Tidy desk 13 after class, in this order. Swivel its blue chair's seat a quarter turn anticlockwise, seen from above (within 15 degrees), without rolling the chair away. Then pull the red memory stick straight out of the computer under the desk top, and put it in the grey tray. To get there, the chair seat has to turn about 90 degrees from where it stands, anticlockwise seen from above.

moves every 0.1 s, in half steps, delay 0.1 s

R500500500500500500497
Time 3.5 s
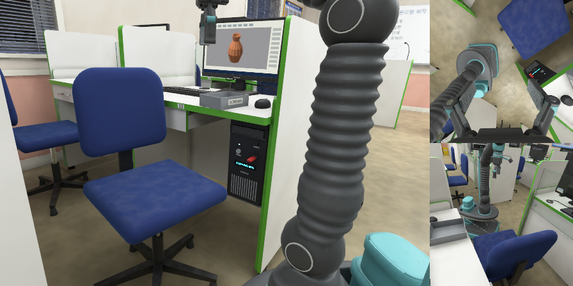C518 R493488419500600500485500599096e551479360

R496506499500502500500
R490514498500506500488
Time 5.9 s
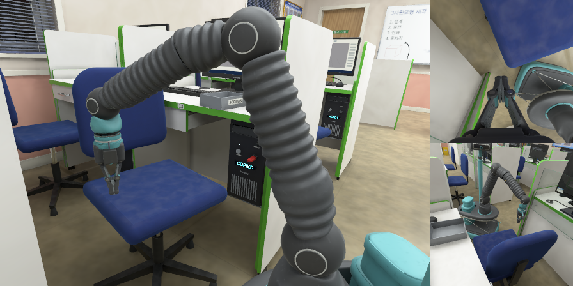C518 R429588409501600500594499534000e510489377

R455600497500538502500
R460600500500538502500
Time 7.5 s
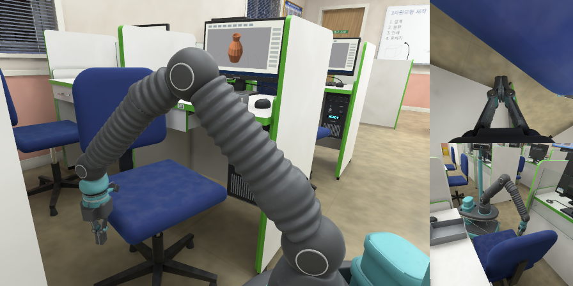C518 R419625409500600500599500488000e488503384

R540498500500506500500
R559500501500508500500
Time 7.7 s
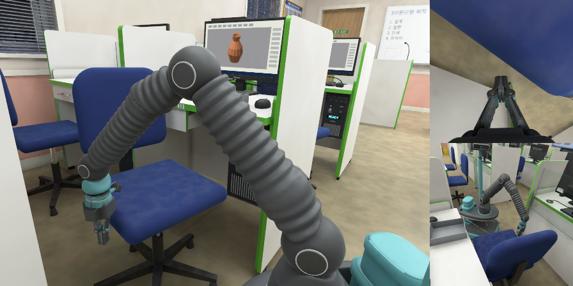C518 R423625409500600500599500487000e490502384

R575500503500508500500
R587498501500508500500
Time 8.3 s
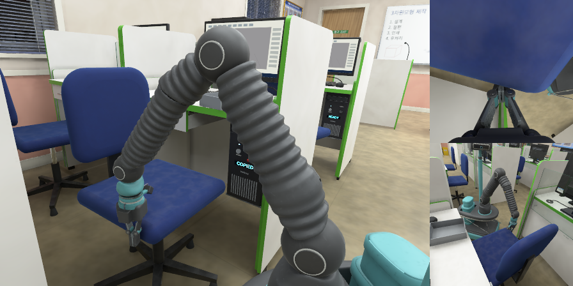C518 R446625409500600500597500477000e503493383

R592498523500512500500
R591500525498512498500
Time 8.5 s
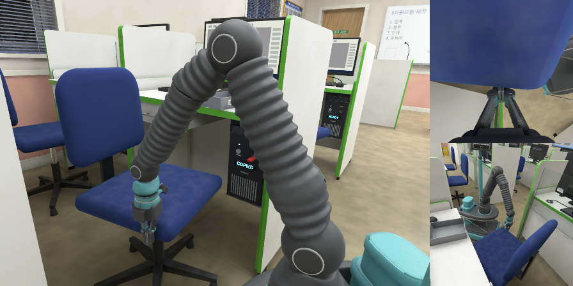C518 R459625412499600501596501471000e512489383

R591500525498512498500
R588500531500512498500
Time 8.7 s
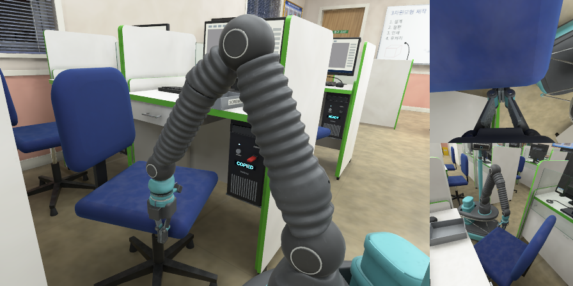C518 R468625414500600500594500467000e517488384

R585498538502512498500
R582500546500512500500
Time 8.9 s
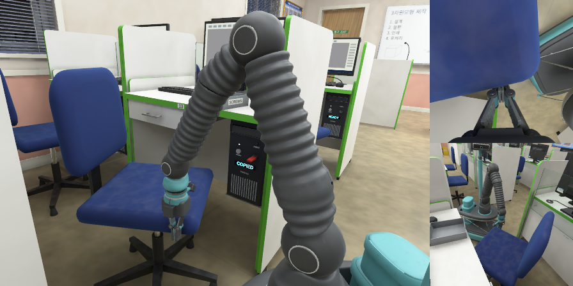C518 R478625418500600500593500463000e521486385

R578500551500512500500
R573500558500512498500
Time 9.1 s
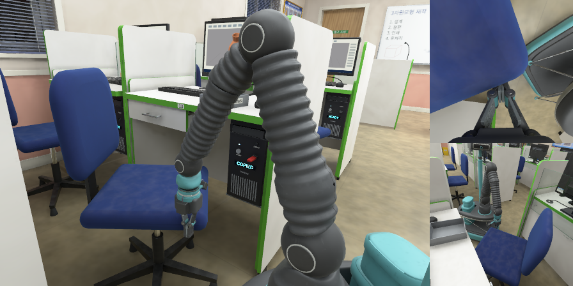C518 R486625423499600500591501459000e525486387

R568500563502512498500
R563500570502512498500
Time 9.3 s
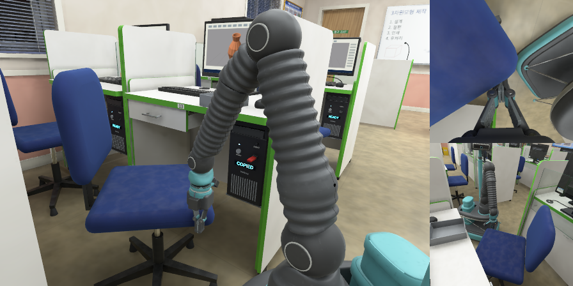C518 R492625427499600499590500456000e527486388

R557500572500512498500
R552500575500510500500
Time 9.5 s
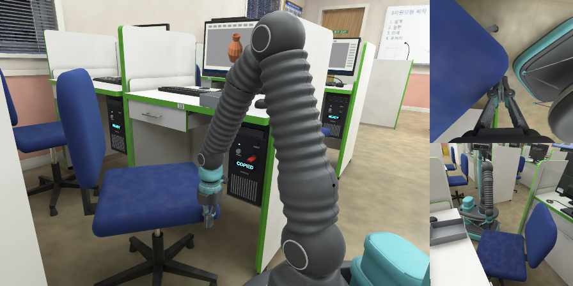C518 R500625437500600500587500451000e530486393

R544500576502510500500
R535500570502510498500
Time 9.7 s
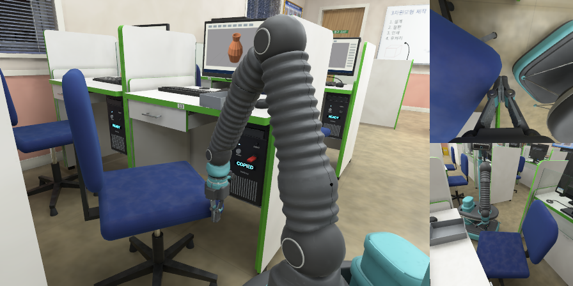C518 R506625445499600500585501448000e532488397

R526500563500508498500
R520500552500506500500
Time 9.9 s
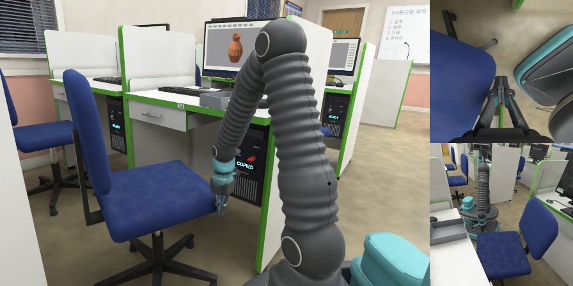C518 R509625452500600500583500444000e533489401

R514500542500506500500
R508500529
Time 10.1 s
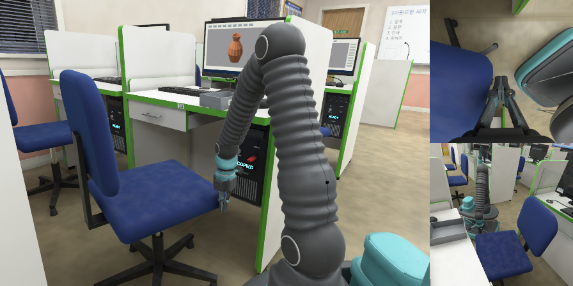C518 R511625457499600499582500443000e534490404

R503500520502502498500
R501500510
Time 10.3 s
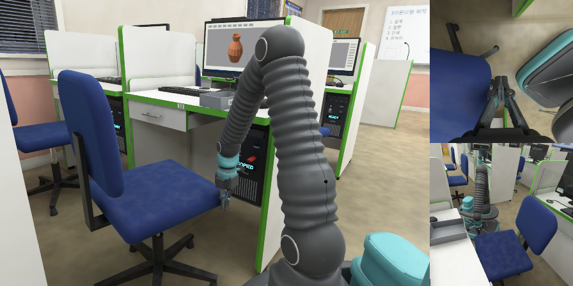C518 R512625460500600500581500442000e534490405

R499500504500502500500
hold
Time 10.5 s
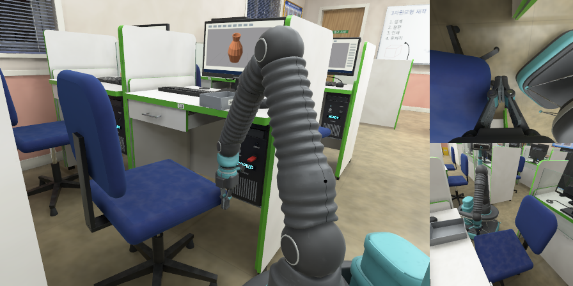C518 R512625461500600500581500441000e534491405

hold
R503488495502500498500
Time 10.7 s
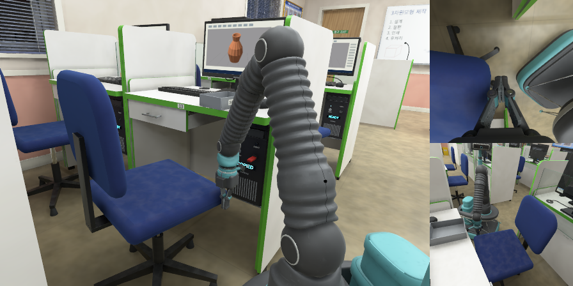C518 R512625461500600500581500441000e534491405

R507474493505500495510
R514448488513500490508
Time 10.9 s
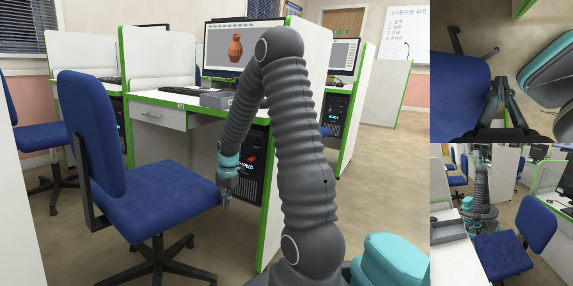C518 R513623460501600501581500441000e535489402

R521426489520500485516
R523410493525500480500
